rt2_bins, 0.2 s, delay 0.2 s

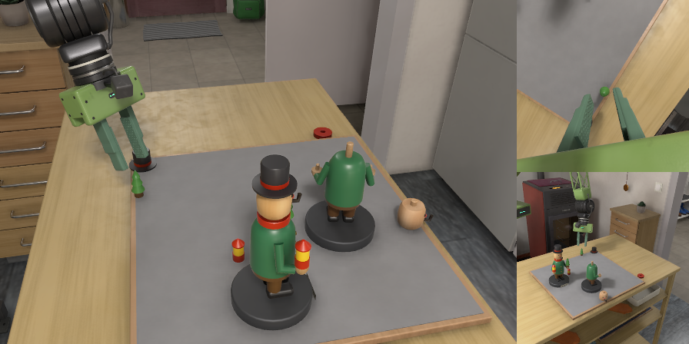R 750 78 895, 14 -31 -94, -91 -42 0, 34. Camera 576 -571 1319, 44 70 -56, 85 -53 0

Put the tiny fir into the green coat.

0 129 128 122 128 128 130 173
